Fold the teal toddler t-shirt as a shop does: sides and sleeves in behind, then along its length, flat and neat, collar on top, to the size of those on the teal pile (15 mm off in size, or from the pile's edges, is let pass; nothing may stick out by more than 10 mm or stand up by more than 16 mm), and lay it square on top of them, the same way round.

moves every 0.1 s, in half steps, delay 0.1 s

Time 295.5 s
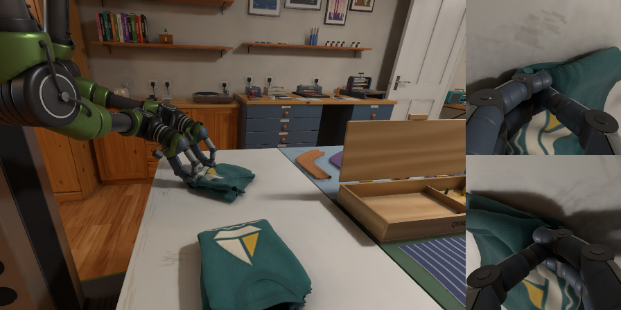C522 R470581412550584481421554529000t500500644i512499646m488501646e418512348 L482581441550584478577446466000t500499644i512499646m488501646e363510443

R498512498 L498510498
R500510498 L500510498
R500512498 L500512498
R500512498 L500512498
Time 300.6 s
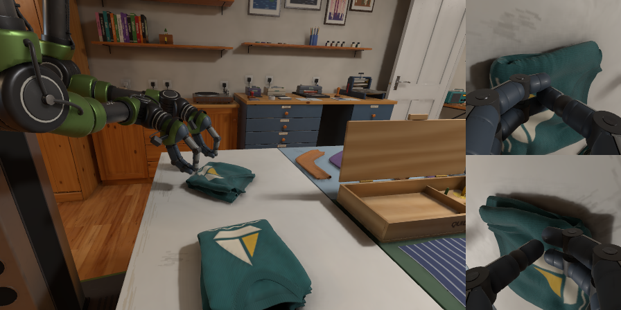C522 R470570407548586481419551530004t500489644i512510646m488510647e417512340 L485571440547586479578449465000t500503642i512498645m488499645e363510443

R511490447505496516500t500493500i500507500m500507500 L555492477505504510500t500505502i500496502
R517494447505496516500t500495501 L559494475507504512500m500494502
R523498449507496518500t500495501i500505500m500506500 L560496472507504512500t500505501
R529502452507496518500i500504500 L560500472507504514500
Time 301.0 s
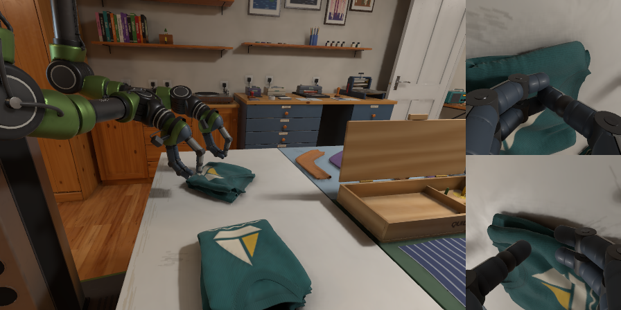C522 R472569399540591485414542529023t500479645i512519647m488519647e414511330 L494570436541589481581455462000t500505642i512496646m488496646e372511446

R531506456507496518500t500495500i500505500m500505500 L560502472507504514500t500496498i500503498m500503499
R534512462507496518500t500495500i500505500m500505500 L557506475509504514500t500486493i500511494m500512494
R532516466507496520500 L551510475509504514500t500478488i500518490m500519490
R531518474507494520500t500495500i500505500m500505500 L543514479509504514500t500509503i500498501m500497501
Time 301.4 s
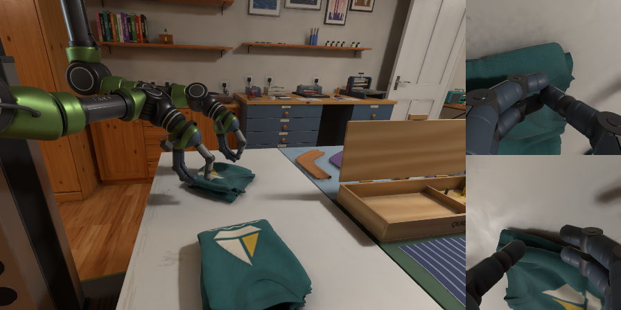C522 R478570391529595489409531529033t500474645i512524647m488525647e409510325 L505571431533593484583463458000t500504641i512496645m488496645e386512447

R527520480507494520500t500497500m500503499 L535516482507504514500
R521522487507496518500t500495500i500506499m500506499 L527518486507504514500
R518524493507496518500t500497500i500503499m500503499 L519520489507504512500m500498501
R514524495505496518500t500495500i500505500m500505500 L514520493507502512500t500492496i500507497m500507497
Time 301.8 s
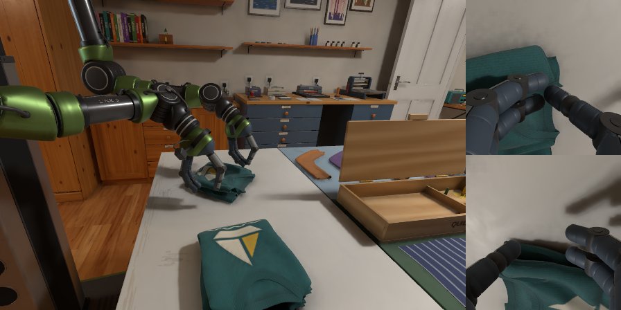C522 R483574387517598494405518527043t500469645i512529647m488529647e406510326 L512574428524596487585473455000t500511644i512495646m488494646e398511447

R510522499505496516500 L510520495507502512500t500482491i500514493m500515493
R506518500505496514500 L506518498505502510500t500478488i500517491m500518491
R504514502505496514500 L502518498505504510500t500486492i500512493m500512493
R502512502505498512500 L500516498504504508500t500494497i500506497m500506497
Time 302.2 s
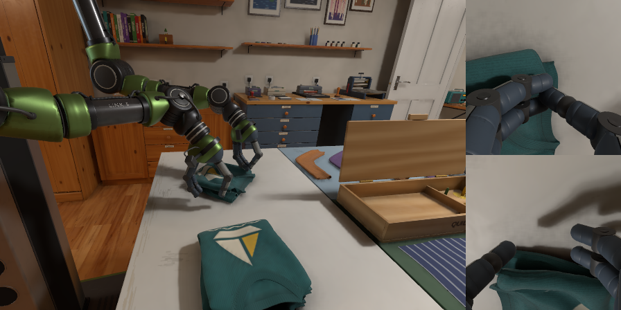C522 R485578387507600497403507525052t500465645i512534647m488533647e406511330 L514578427517598491586481452000t500504640i512500644m488500644e404510446

R502508502505498510500 L500514498504502506500t500500501i500501500m500501500
L498512500t500506503i500496502m500496502
L498508500502500502500t500506503i500496502m500495502
R500500506500496500500 L498506500t500496498i500504498m500503498
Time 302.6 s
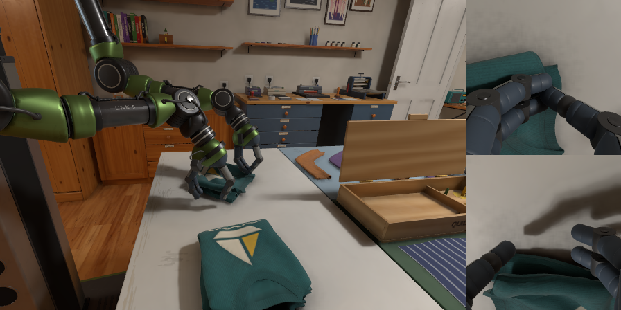C522 R485580387501600500403501524052t500465645i512534647m488534647e407511332 L514580427513599493586485451000t500506642i512498645m488498645e407509446

R503500512500494500500 L498506498t500485492i500513493m500512493
R505500516500490500500 Lt500480489i500516491m500516491
R507500516500490500500
R507500516500488500500 Lm500513493
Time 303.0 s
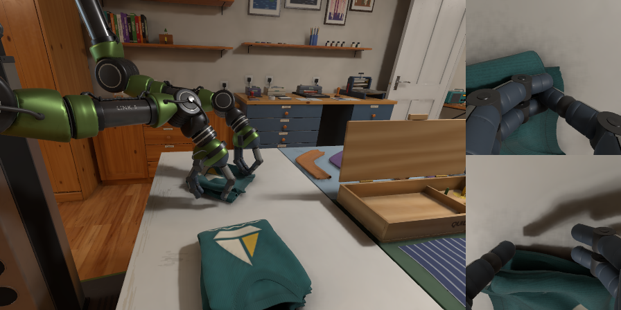C522 R486580389500600500402500521052t500465645i512534647m488534647e408511332 L514582427512599493586486451000t500504641i512500644m488500643e408509445

R507500518500488500500 Lt500486492
R507500518500488500500 Lt500485492i500514492m500514493
R507502518500490500500
R507504518500488500500
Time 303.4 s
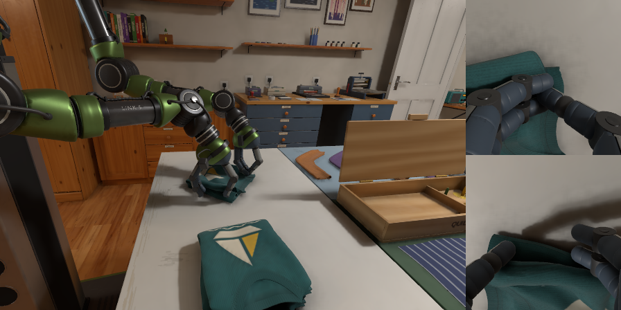C522 R488580392500600500401500514052t500465645i512534647m488534647e409512334 L514582427512599493586486451000t500503640i512500644m488500643e408509445

R507506518500488500500
R507506518500488500500
R507506518500490500500
R507506516500488500500
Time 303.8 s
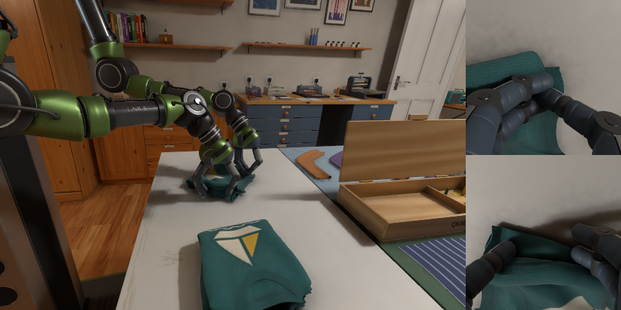C522 R489581395500600500400500507052t500465645i512534647m488534647e411512336 L514582427512599493586486451000t500503641i512500644m488500644e408509445

R507504516500488500500
R509502517500488500500
R509500517500488500500
R507500516500490500500
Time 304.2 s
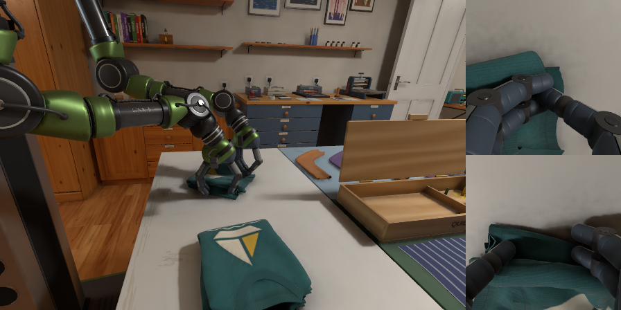C522 R491582398500600500400500499052t500465645i512534647m488534647e413512337 L514582427512599493586486451000t500503641i512500644m488500644e408509445

R507500516502490500500
R507500516502490500500
R507500514500490500500
R505500510
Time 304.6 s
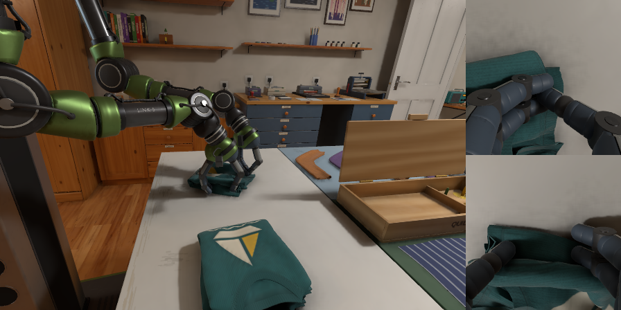C522 R492582401500600500400500493052t500465645i512534647m488534647e415512339 L514582427512599493586486451000t500503641i512500644m488500644e408509445

R502498508500494500500
hold
hold
R498500500
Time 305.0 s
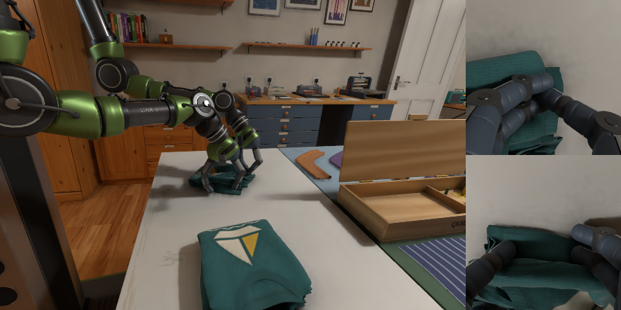C522 R493582402500600500401500489052t500465645i512534647m488534647e416512340 L514582427512599493586486451000t500503641i512500644m488500644e408509445

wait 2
R498498500
R498496502500502498500t500499500
hold
R498496502
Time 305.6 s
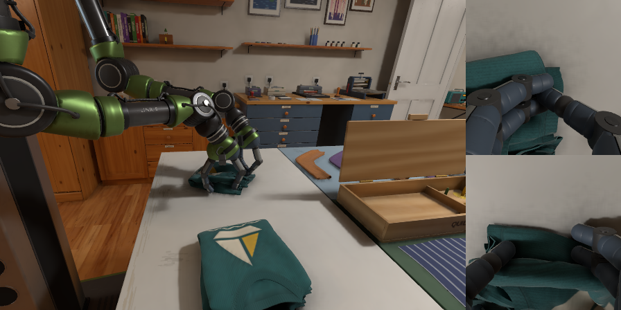C522 R493582403500600500401500490053t500464645i512534647m488534647e416512340 L514582427512599493586486451000t500503641i512500644m488500644e408509445

R498496500
R498494500
hold
R498496500t500501500
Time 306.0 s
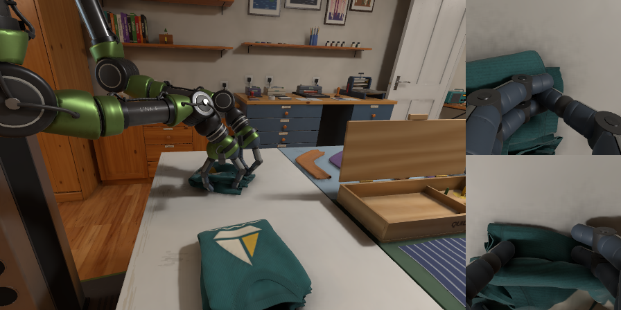C522 R493581403501600500401501490053t500464645i512534647m488534647e415512340 L514582427512599493586486451000t500503641i512500644m488500644e408509445

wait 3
R498500498500498500500 L498502502
R498504498 L500504504
R498506498502498502500 L500502504498500500500
R498506500
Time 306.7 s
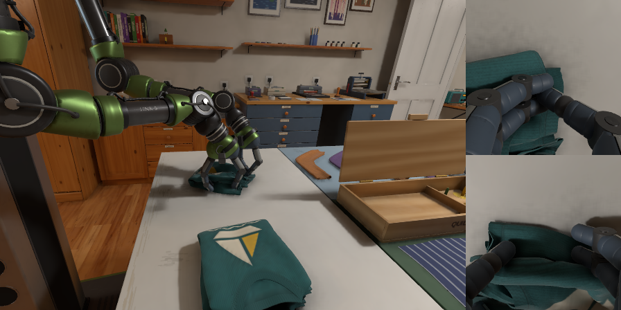C522 R493581403500600500401500489052t500465645i512534647m488534647e415512340 L514582427512599493586486451000t500503641i512500644m488500644e408509445

R498504500
hold
R496502496500504500500
R496502494498506500500
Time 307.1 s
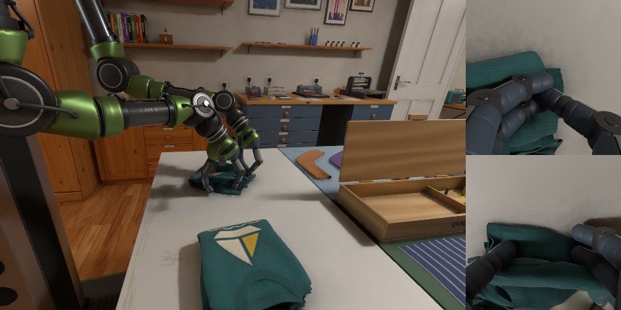C522 R493582403500600501401500489052t500465645i512534647m488534647e415512340 L514582428512599492586486451000t500503641i512500644m488500644e408509446

R494500492498510500500
R492500492500512500500t500499500
R491500490500514500500
R489500489500516500500
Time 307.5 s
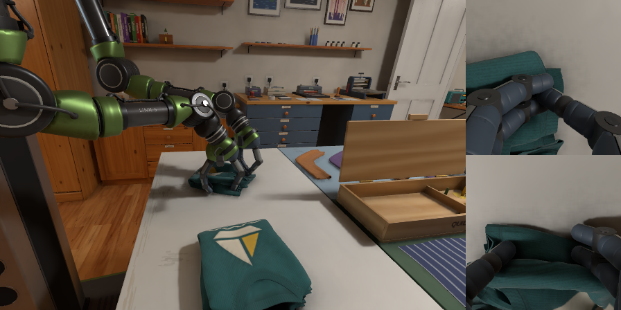C522 R492582402500600500400500494052t500465645i512534647m488534647e415512340 L514582428512599492586486451000t500503641i512500644m488500644e408509446

R489498489500516500500
R489498489500518500500
R489500489500518500500
R489500489500518500500
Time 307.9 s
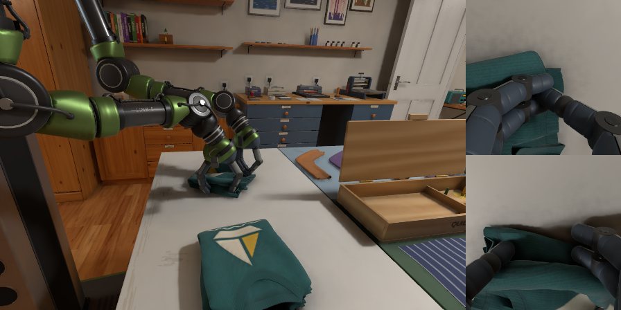C522 R491583400500600500400500504053t500464645i512534647m488534647e414512338 L514582428512599492586486451000t500503641i512500644m488500644e408509446

R489500489500518500500t500501500
R491498488500516500500
R491498488500516500500
R491498490500514500500
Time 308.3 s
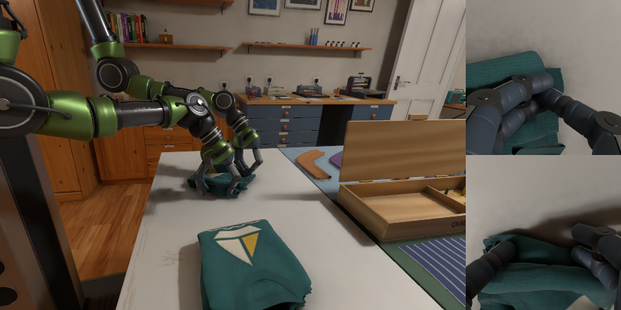C522 R489583398500600501401500514053t500464645i512534647m488534647e413512338 L514582428512599492586486451000t500503641i512500644m488500644e408509446

R491500490500512500500
R494500494500510500500
hold
R498498498
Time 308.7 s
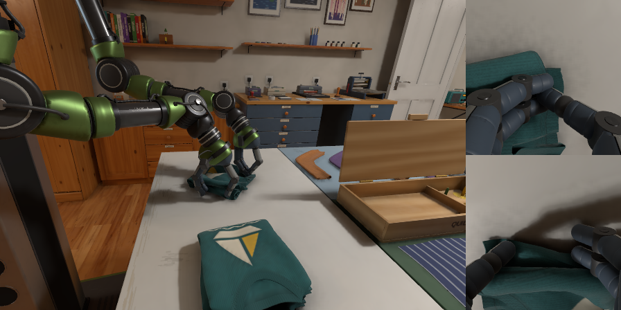C522 R488583396500600501402500522052t500465645i512534647m488534647e413512337 L514582428512599492586486451000t500503641i512500644m488500644e408509446

hold
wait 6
R498494496 L498502500
R496488494 L498504500
R495482490 L498504500
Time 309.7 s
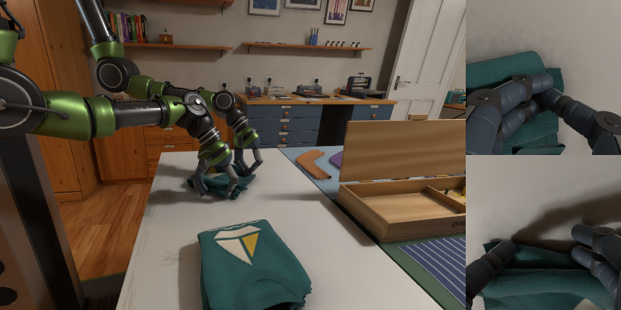C522 R488582396500600501403500523052t500465645i512534647m488534647e413512337 L514582428512599492586486451000t500503641i512500644m488500644e408509446

R495478488
R497474486 L506500502
R497472486 L514500503500500498500
R501468488 L524500505498500496500
